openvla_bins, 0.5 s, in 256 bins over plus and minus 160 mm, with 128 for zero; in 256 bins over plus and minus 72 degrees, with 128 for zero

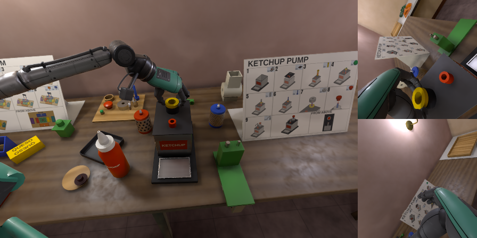R 383 -172 59, -57 -23 79, 82 -21 53, 96, tips 15 -12 123, 21 106 124, 4 106 125, -13 107 122, -28 104 102. L -23 -57 548, 5 45 89, -100 1 5, 41, tips 15 -18 124, 24 -73 125, 6 -74 125, -10 -43 56, -22 -42 51. Base. Head 22 39. Camera 518, -4 -71 -70

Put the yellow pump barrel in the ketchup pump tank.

128 128 128 128 128 128 255 128 128 128 128 128 128 128 128 128 128 128 128 128 128 128 128 127 127 128 128 128 137 128 137 128 128 120 128 128 120 128 128 128 128 128 129 129 128 128 128 128 128
